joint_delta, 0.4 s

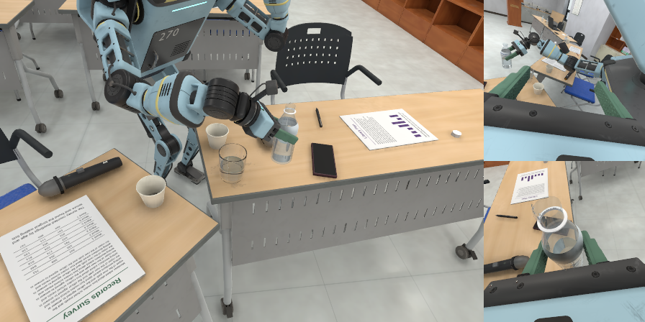R joints 94 31 -33 62 -96 67 -47, 748 -237 906, 51 67 -54, 82 -57 6, 54. L joints 79 26 5 144 -81 82 15, 342 114 1139, 20 -97 -12, -98 -21 6, 110. Torso joints 320. Camera 1010 -820 1365, -41 61 -67, 79 61 7

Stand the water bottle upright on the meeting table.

R457449464504418382616498
